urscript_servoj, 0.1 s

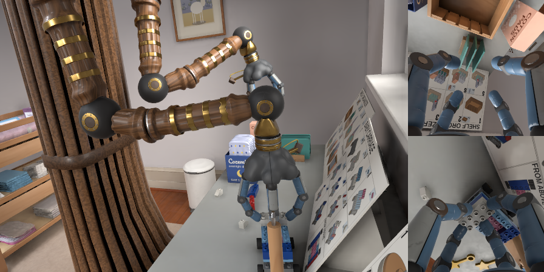R joints 15 7 -25 92 3 -96 86, 610 -178 100, 0 0 -100, 24 -97 0, 24, tips 0 -22 178, 38 1 178, 0 22 178, -38 0 178. L joints 93 -23 -55 131 -12 -97 -72, 499 419 266, 28 14 -95, -88 42 -20, 80, tips 0 50 179, 50 0 179, 0 -50 179, -50 0 179. Torso joints 574. Camera 752 -835 526, -40 87 -29, 92 38 -13
servoj([0.2631, 0.1135, -0.4286, 1.6014, 0.0460, -1.6768, 1.4935]) # right
rq_move(223) # right
set_thumb([0.000, -0.022, 0.178]) # right
set_index([0.038, 0.001, 0.178]) # right
set_middle([0.000, 0.022, 0.178]) # right
set_ring([-0.038, 0.000, 0.178]) # right
servoj([1.6287, -0.4045, -0.9514, 2.2793, -0.2123, -1.6943, -1.2521]) # left
rq_move(151) # left
set_thumb([0.000, 0.050, 0.179]) # left
set_index([0.050, 0.000, 0.179]) # left
set_middle([0.000, -0.050, 0.179]) # left
set_ring([-0.050, 0.000, 0.179]) # left
set_torso([0.574])

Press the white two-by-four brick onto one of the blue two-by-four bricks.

servoj([0.2377, 0.1093, -0.4383, 1.6044, 0.0437, -1.6753, 1.5285]) # right
rq_move(243) # right
set_thumb([0.000, 0.006, 0.160]) # right
set_index([-0.003, 0.000, 0.155]) # right
set_middle([0.000, -0.016, 0.150]) # right
set_ring([0.003, 0.000, 0.154]) # right
servoj([1.6295, -0.4038, -0.9531, 2.2792, -0.2109, -1.6926, -1.2506]) # left
set_middle([0.000, -0.049, 0.179]) # left
set_ring([-0.049, 0.000, 0.179]) # left
